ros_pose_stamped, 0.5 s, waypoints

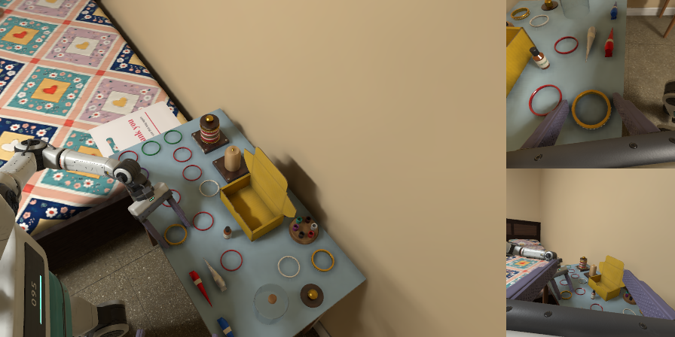R 394 -165 1126, 36 93 -7, 93 -36 0, 128. L 435 219 777, 36 -56 -74, -84 -54 0, 87. Base. Camera 438 -319 1871, 24 53 -81, 94 -32 7
right_pose: {position: {x: 0.3943, y: -0.1650, z: 1.1264}, orientation: {x: -0.604, y: -0.413, z: -0.563, w: 0.385}}
right_gripper: {position: 0.1280}
left_pose: {position: {x: 0.4346, y: 0.2193, z: 0.7771}, orientation: {x: 0.820, y: -0.447, z: 0.315, w: 0.171}}
left_gripper: {position: 0.0869}
base: {forward: 0.0000, left: 0.0000, turn_left: 0.000}

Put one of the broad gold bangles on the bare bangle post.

left_pose: {position: {x: 0.4361, y: 0.2206, z: 0.7905}, orientation: {x: 0.821, y: -0.445, z: 0.315, w: 0.170}}
left_gripper: {position: 0.0720}
